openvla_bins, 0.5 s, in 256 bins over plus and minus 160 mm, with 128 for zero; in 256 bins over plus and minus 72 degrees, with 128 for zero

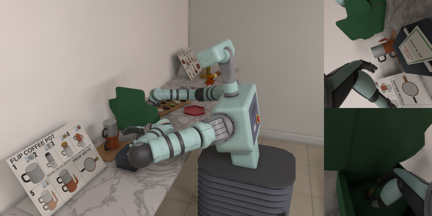R -118 98 1733, 6 99 13, -99 7 -7, 35, tips 13 16 104, 18 63 105, 4 63 105. L -168 151 1317, -84 54 -5, 36 48 -80, 81, tips 12 13 102, 18 -92 103, 3 -93 104. Base. Camera 832, -3 -91 -40

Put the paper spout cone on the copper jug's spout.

129 147 130 128 128 128 73 128 133 128 128 123 128 128 124 128 128 128 128 128 128 128 255 128 128 128 128 128 128 128 128 128 128 128 128
